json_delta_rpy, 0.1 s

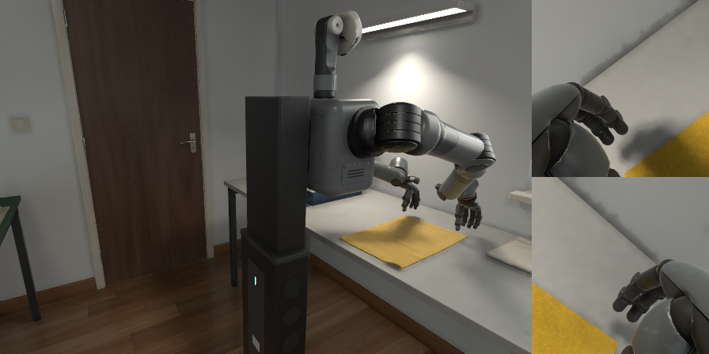R 736 -73 50, -6 0 -100, 99 10 -6, 57, tips 16 10 124, 27 84 125, 6 84 125, -16 84 121. L 713 157 58, -5 -2 -100, -99 -10 5, 58, tips 17 -10 124, 27 -84 125, 6 -84 125, -16 -84 121. Base. Camera -528 -699 561, 47 84 -26, 87 -49 0

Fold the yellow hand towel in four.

{"right": {"grip": 0.60}}
